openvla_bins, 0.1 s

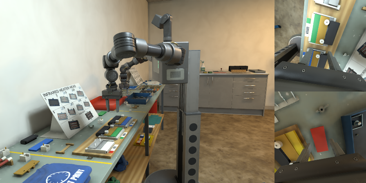R -144 31 2130, 2 98 18, 94 4 -34, 62. L -145 111 1141, 3 98 19, -97 -2 23, 48. Base. Camera 461, -2 -98 -18

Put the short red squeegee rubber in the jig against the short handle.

128 134 130 128 128 128 143 128 128 128 128 128 128 112 128 128 128
